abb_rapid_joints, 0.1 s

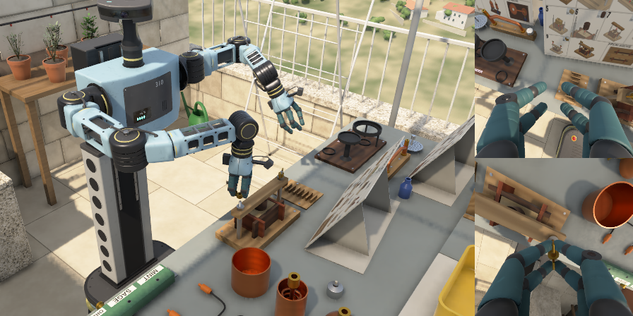R joints 88 13 -84 77 -93 95 -53, 504 -10 202, -1 -1 -100, 45 -89 1, 0, tips 18 -7 130, 19 6 130, -19 6 130, -19 -7 130. L joints 94 96 -90 135 -117 78 -30, 436 391 240, 51 22 -83, 32 -95 -5, 20, tips 19 18 131, 19 -18 131, -19 -18 131, -19 18 131. Torso joints 677. Base. Camera 1180 -890 1008, -52 67 -53, 78 63 3
T_ROB_R: MoveAbsJ [88.3,12.9,-84.3,76.8,-92.8,95.3,-53.2], vmax, fine, tool0;
T_ROB_R: g_MoveTo 0.0;
T_ROB_R: Set_thumb [18.5,-7.3,130.1];
T_ROB_R: Set_index [18.6,5.9,130.3];
T_ROB_R: Set_middle [-18.6,5.9,130.4];
T_ROB_R: Set_ring [-18.6,-7.0,130.2];
T_ROB_L: MoveAbsJ [94.2,96.0,-89.7,135.5,-117.3,78.3,-30.5], vmax, fine, tool0;
T_ROB_L: g_MoveTo 20.3;
T_ROB_L: Set_thumb [18.7,18.4,130.7];
T_ROB_L: Set_index [18.6,-18.1,131.1];
T_ROB_L: Set_middle [-18.6,-18.1,131.0];
T_ROB_L: Set_ring [-18.6,18.1,130.9];
Set_torso [676.9];
Set_base [0.0,0.0,0.0];

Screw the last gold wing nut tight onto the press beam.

T_ROB_R: MoveAbsJ [87.8,12.3,-84.7,76.2,-93.5,94.3,-55.0], vmax, fine, tool0;
T_ROB_R: Set_thumb [18.7,15.6,117.1];
T_ROB_R: Set_index [18.6,-32.2,98.2];
T_ROB_R: Set_middle [-18.6,-34.0,92.5];
T_ROB_R: Set_ring [-17.6,32.0,95.3];
T_ROB_L: MoveAbsJ [94.3,96.0,-89.7,135.5,-117.3,78.3,-30.5], vmax, fine, tool0;
T_ROB_L: Set_middle [-18.6,-18.1,131.1];
T_ROB_L: Set_ring [-18.6,18.2,130.8];
Set_base [0.2,0.0,0.0];
